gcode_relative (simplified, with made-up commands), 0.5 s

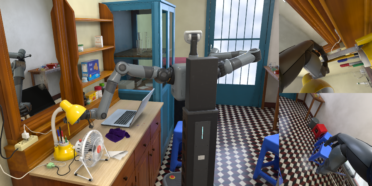R 447 -424 309, -1 0 -100, 15 -99 0, 52, tips 16 -1 124, 28 93 125, 6 43 74, -13 41 66. L -155 864 194, -93 37 -1, -35 -89 -29, 0, tips 17 -36 108, 24 -51 110, 6 -45 63, -14 -43 56. Base. Camera -1510 565 741, 96 -11 -28, -12 -99 -3

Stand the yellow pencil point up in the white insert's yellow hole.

T1 G91 G1 X-0.7 Y-0.5 Z-0.1 A0.0 B0.0 C0.0 S52.4
T2 G91 G1 X-13.4 Y5.8 Z-0.1 A1.1 B-0.2 C1.7 S0.6
